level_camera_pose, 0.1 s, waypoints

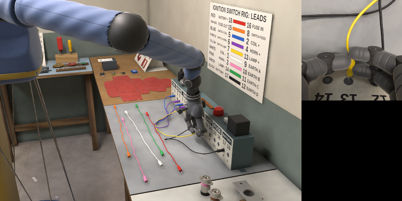R 192 685 1295, 11 99 10, -31 -6 95, 0, tips 0 -13 159, 15 5 159, -15 12 161. Base. Camera 737, -1 37 93, 100 2 0
R548671574511599510469494595000t500500500i500500500m500500500 B500500500

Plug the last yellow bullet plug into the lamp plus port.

R550671574510599510469494595000t500518488i500489493m500482490
